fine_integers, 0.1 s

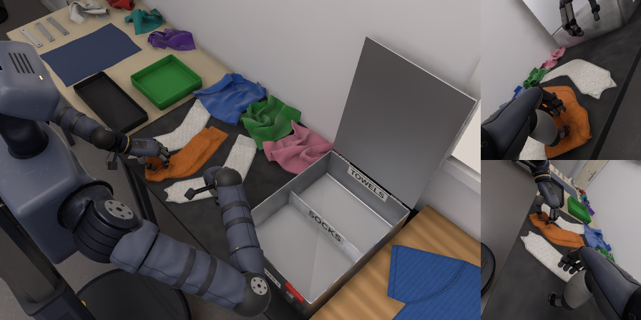R 423 -112 904, 0 0 -100, 36 93 0, 53, tips 15 13 124, 21 81 125, 4 81 125, -12 81 122, -27 82 109. L 387 146 825, 19 -13 -97, -82 53 -23, 24, tips 15 -28 123, 22 -69 125, 4 -66 125, -13 -68 122, -28 -69 110. Base. Camera -26 -738 2062, 41 46 -79, 73 -68 -1
42259,-11175,90364,5773,30836,3,5257,1512,1304,12432,2132,8059,12515,424,8062,12493,-1243,8064,12181,-2716,8236,10874,38722,14629,82474,-14379,26502,-3148,2430,1528,-2819,12349,2208,-6874,12513,393,-6624,12454,-1311,-6829,12193,-2820,-6894,10982,0,0,0

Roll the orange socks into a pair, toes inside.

42259,-11173,90361,5774,30835,-1,5251,1517,1311,12434,2129,8073,12515,427,7986,12488,-1241,8104,12110,-2708,8176,10919,38915,14462,82611,-14172,26135,-4013,3978,1529,-1547,12452,2128,-7051,12514,396,-7003,12496,-1230,-7052,12184,-2759,-7316,10888,2,3,-1
